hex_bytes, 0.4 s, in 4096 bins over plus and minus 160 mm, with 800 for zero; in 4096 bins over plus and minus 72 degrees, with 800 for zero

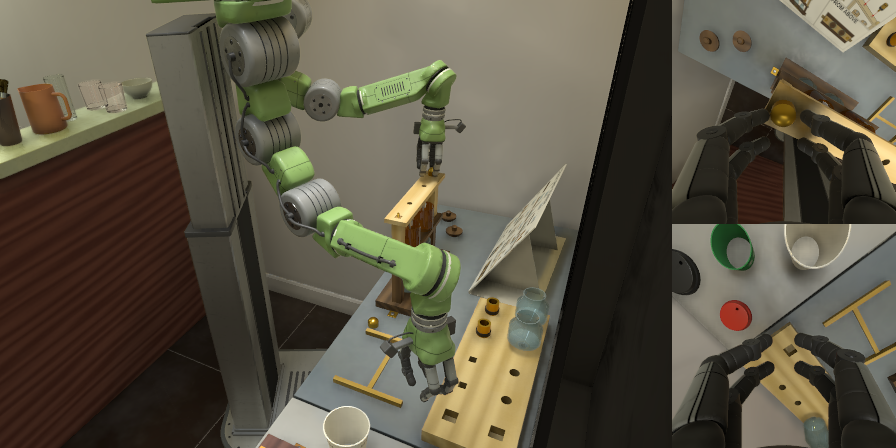R 121 725 633, 0 100 0, -44 0 90, 24, tips 19 -20 146, 18 20 147, -18 20 146, -18 -20 147. L 224 601 1297, -8 100 1, -1 0 -100, 33, tips 19 25 147, 18 -24 146, -18 -24 146, -18 24 147. Base. Camera 878, -3 51 86, 100 6 0

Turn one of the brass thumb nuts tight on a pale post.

800800800800800800D048008008008008008008008008008008008008568B17EF79A80326BBCA800800800800800800800800800800800800800800800
